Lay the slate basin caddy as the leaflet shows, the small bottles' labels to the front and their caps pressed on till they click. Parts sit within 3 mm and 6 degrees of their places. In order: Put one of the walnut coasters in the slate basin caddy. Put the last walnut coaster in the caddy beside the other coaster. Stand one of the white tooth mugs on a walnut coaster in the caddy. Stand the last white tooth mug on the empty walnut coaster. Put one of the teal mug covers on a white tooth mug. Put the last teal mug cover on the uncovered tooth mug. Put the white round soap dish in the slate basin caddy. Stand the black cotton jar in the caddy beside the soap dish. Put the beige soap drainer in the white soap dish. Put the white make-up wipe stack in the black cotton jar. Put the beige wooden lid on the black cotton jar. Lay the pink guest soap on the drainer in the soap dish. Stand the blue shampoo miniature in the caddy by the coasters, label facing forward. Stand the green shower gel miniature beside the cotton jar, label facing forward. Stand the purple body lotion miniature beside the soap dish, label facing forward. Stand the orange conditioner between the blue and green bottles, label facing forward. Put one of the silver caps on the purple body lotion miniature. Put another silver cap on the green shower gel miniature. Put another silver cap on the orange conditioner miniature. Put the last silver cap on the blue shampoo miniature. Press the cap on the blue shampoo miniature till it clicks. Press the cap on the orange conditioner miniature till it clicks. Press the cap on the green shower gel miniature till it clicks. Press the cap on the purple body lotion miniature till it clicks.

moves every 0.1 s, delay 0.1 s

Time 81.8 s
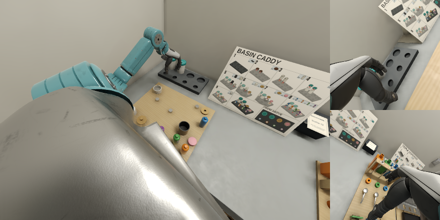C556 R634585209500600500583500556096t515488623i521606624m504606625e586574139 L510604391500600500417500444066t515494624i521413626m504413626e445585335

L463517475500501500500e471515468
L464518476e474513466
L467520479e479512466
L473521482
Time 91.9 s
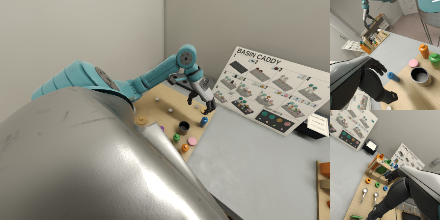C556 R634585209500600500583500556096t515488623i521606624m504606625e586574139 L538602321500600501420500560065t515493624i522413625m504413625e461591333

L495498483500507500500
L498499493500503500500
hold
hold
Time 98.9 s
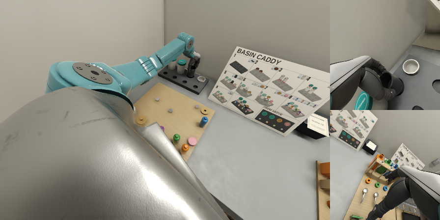C556 R634585209500600500583500556096t515488623i521606624m504606625e586574139 L547615412499600500428499431046t515485624i522424625m504423625e478572346

hold
L500501499
L500503499
L501504499499500500500
L501505499
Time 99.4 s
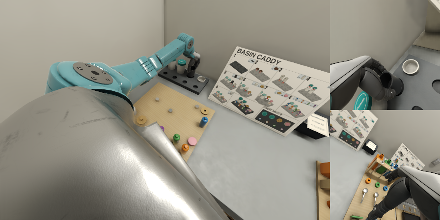C556 R634586209500600500583500556096t515488623i521606624m504606625e586574139 L547616411499600500428500431046t515485624i522424625m504423625e478573346

L500505499
L500505500
L500504500
L500504500
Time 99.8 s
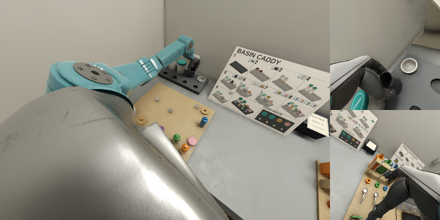C556 R634586209500600500583500556096t515488623i521606624m504606625e586574139 L547618411499600499428499431046t515485624i522424625m504423625e478573345

L500505500
L500505500
L500505500
L500505500
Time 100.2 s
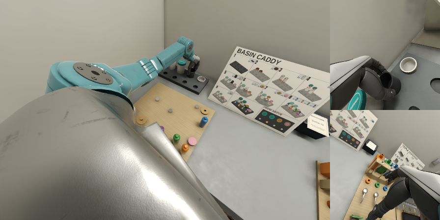C556 R634586209500600500583500556096t515488623i521606624m504606625e586574139 L547620411500600499428499431046t515485624i522424625m504423625e479574345

L500504500
hold
hold
hold
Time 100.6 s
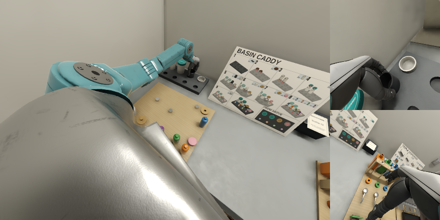C556 R634586209500600500583500556096t515488623i521606624m504606625e586574139 L547621411499600499428499431046t515485624i522424625m504423625e479574345

Lt501489499i499507499m500504499
Lt499500500i500501500m500501500
Lt500501500i500499500m500499500
Lt500501500i500498500m500498500
Lt500501500i500497500m500497500
Lt500502500i500497500m500497500
Lt500506500i500493500m500494500
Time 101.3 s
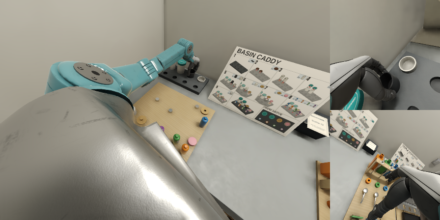C556 R634586209500600500583500556096t515488623i521606624m504606625e586574139 L547621411499600499428499431051t515487624i521422625m504421626e479574345

Lt500505500
Lt500503500
hold
hold
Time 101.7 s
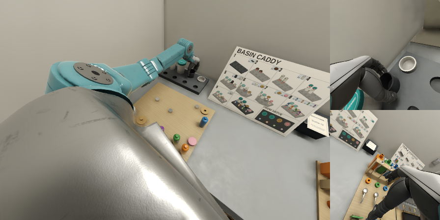C556 R634586209500600500583500556096t515488623i521606624m504606625e586574139 L547621411499600499428499431062t515492624i521415625m504415625e479574345

L500499500
hold
hold
L500495500
L500486500
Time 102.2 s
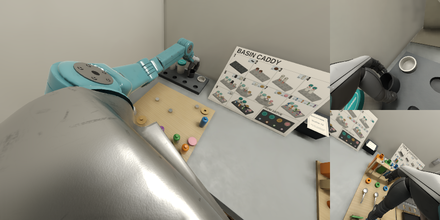C556 R634586209500600500583500556096t515488623i521606624m504606625e586574139 L547621411499600499428499431062t515492624i521415625m504415625e479574345

L500477496
L501470490500501500500
L503471477500503500500
L506478462500504500500
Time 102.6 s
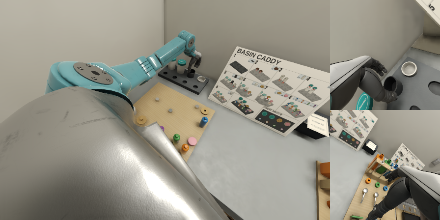C556 R634586209500600500583500556096t515488623i521606624m504606625e586574139 L548611408500600500427500432062t515492624i521415625m504415625e477573346

L508486451500504500500
L509491447
L509494446499503500500
L509495446499503500500
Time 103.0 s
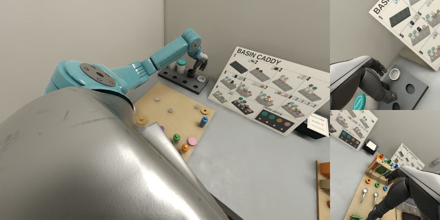C556 R634586209500600500583500556096t515488623i521606624m504606625e586574139 L551605391500600500424500435062t515492624i521415625m504415625e470577345

L509496446499503500500
L509496446499504500500
L509496446499504500500
L509496446500504500500
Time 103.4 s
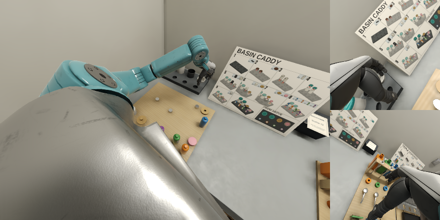C556 R634586209500600500583500556096t515488623i521606624m504606625e586574139 L555603365500600500421500439062t515492624i521415625m504415625e468581342

L509496447500504500500
L508495450499504500500
L507496459499503500500
L505498471500502500500
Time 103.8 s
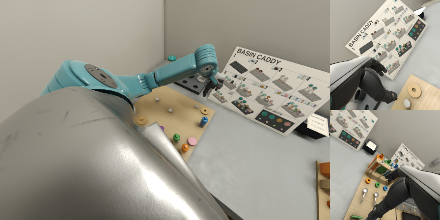C556 R634586209500600500583500556096t515488623i521606624m504606625e586574139 L558601346500600500418500443062t515492624i521415625m504415625e472585338

L503499482
hold
hold
hold
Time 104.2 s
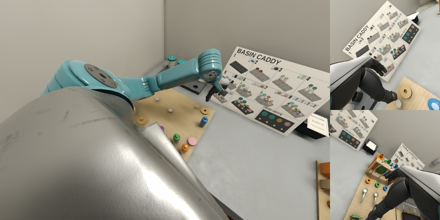C556 R634586209500600500583500556096t515488623i521606624m504606625e586574139 L559600337500600500417501444062t515492624i521415625m504415625e476587336

Li499499500m501500500
L500500500t500505501i498494501m501512496
Lt500512500i496487500m501530481
Lt500517499i495483499m501537463
Lt501515498i496486498m502528460
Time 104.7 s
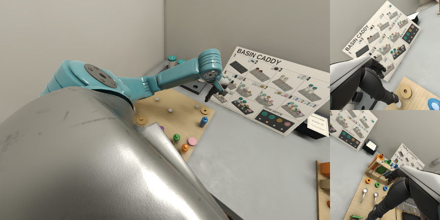C556 R634586209500600500583500556096t515488623i521606624m504606625e586574139 L559600337500600500417500444064t515500625i519405626m505436615e476587336

Lm501513471
hold
Lm500502493
Lm500500495
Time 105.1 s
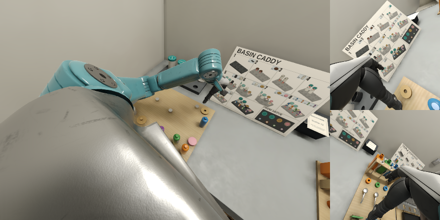C556 R634586209500600500583500556096t515488623i521606624m504606625e586574139 L559600337500600500417500444070t515512623i516396624m506456579e476587336

Le498495505
Le495486512
Le493479517
Le493477517
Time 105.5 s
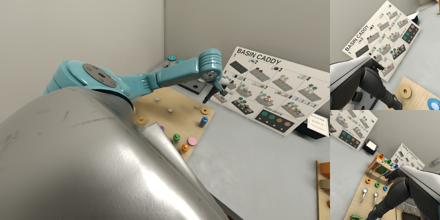C556 R634585209500600500583500556096t515488623i521606624m504606625e586574139 L559600337500600500417500444071t515512623i516396624m506456574e475585338

Le495482513
hold
hold
hold
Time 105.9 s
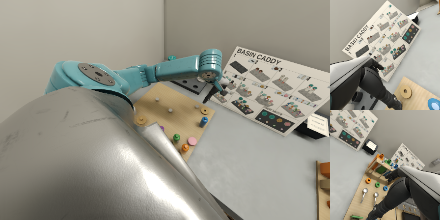C556 R634586209500600500583500556096t515488623i521606624m504606625e586574139 L559600337500600500417500444071t515512623i516396624m506456574e473577344

L500507500t500498501i500503501
L500517500t500493501i500509501
L500527500t500489501i500513501
L500534501t500487501
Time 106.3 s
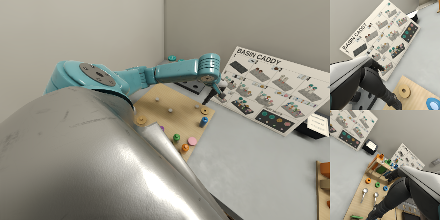C556 R634585209500600500583500556096t515488623i521606624m504606625e586574139 L559605337500600500417500444064t515509624i516403626m506456574e472579343

L500538500
L500537500i500506499
L501528500t499497498i499503499
L500519500t499493499i499504500
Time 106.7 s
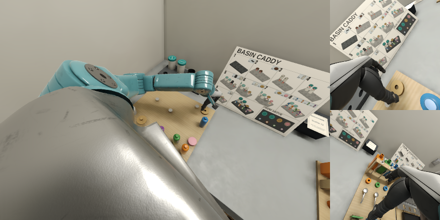C556 R634585209500600500583500556096t515488623i521606624m504606625e586574139 L559619337500600500417500444048t516497625i516411626m506456574e468584340

L500510500t499500500i500502500
Lt501493500i501510500m500500498
Lt500497500i500502500m501500500
Lt500493500i500505500m500500499
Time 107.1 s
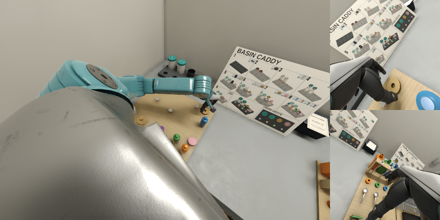C556 R634585209500600500583500556096t515488623i521606624m504606625e586574139 L559624337500600500417500444039t515492625i516419625m506456573e467585338

L500500499t500499500i500497500m500500501
L498505498499501500500i500498500
L496510497
L496512498
